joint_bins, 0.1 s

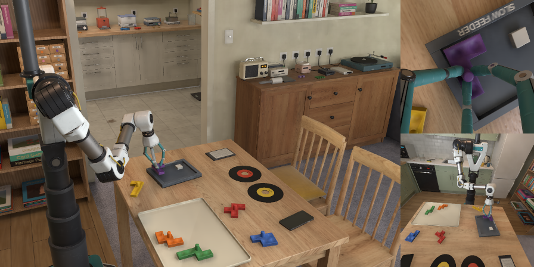R joints 25 -5 -56 90 10 -95 108, 501 149 810, 23 10 -97, 64 -77 7, 11, tips 0 -12 199, 10 6 199, -11 6 199. Torso joints 457. Base. Camera -83 -1588 1802, 39 82 -41, 90 -43 0

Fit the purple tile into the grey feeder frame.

128 128 128 127 128 129 128 0 128 128 128 128 128 128 128 128 128 128 128 128 128
